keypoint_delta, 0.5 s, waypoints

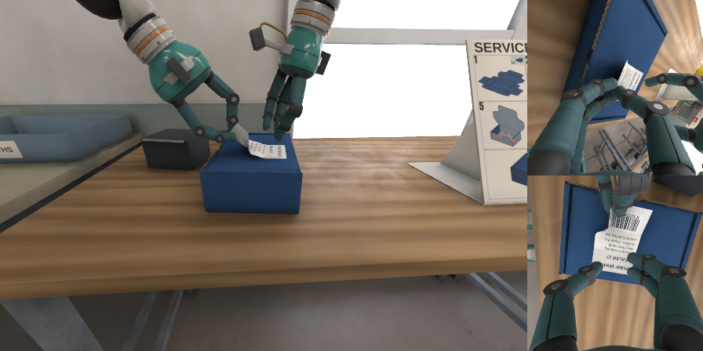R 23 79 365, -29 96 1, -18 -7 98, 34, tips 0 -26 145, 12 25 147, -12 25 146. L -61 86 359, 55 80 21, 74 -59 31, 0, tips 0 5 144, 12 -5 146, -12 -4 145. Base. Head -1 26. Camera 201, 0 44 90, 100 0 0

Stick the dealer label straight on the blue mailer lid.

R494526500498499504500500495t500500500i500499499m500500500 L500500500t500492496i500506497m500508496 B500501500
